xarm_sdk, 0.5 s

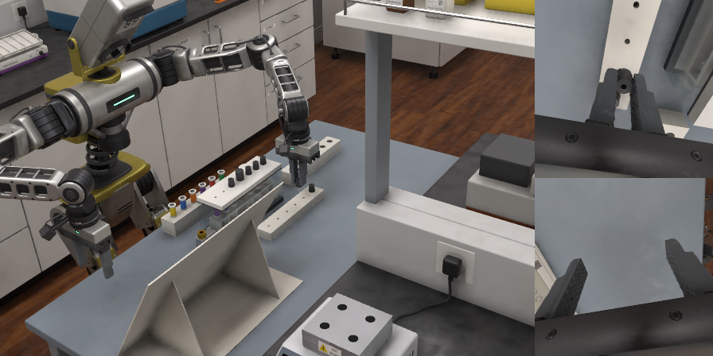R 380 -380 121, 0 0 -100, -100 0 0, 80. L 530 200 94, 0 0 -100, -100 0 0, 15. Base. Camera 1506 -1112 1071, -55 66 -51, 79 60 -7
right.set_servo_cartesian([380.3, -379.9, 121.3, 179.8, -0.1, -90.2])
right.set_gripper_position(619)
left.set_servo_cartesian([530.2, 200.3, 93.6, 179.8, -0.2, -89.8])
left.set_gripper_position(114)
base.move(0.0, 0.0, 0.0)

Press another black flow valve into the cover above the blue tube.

right.set_servo_cartesian([380.3, -380.1, 121.2, 179.7, -0.1, -90.2])
right.set_gripper_position(624)
left.set_servo_cartesian([504.1, 102.6, 160.6, 179.7, -0.2, -89.9])
left.set_gripper_position(52)
base.move(0.2, 0.0, 0.0)
